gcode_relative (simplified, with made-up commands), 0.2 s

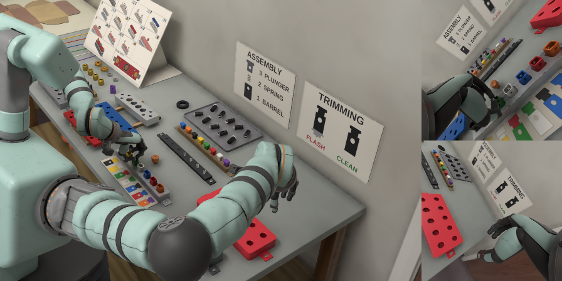R 452 -426 193, 0 0 -100, 99 17 0, 37, tips 13 14 105, 18 65 105, 3 64 106. L 432 69 38, 8 -1 -100, -98 17 -8, 1, tips 14 -28 91, 15 -47 92, 6 -36 55. Base. Camera -229 -843 934, 59 55 -60, 69 -72 3

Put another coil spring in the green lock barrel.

T2 G91 G1 X0.0 Y0.0 Z0.0 A0.0 B0.0 C0.0 S4.9
T2 M100 (thumb) -0.2 3.4 0.7
T2 M100 (index) -1.1 -3.8 0.3
